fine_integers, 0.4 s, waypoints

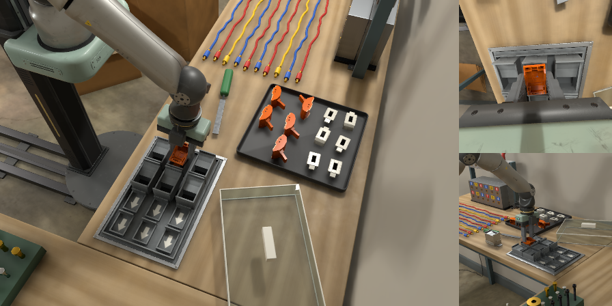R 491 -220 58, -13 -2 -99, 99 0 -13, 35. Base. Camera 774 -690 814, -19 54 -82, 94 35 2
49093,-21990,5794,-21568,-21695,1670,3545,0,0,0

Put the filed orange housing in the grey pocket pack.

49216,-22029,5458,-21981,-22088,802,3048,-1,0,0
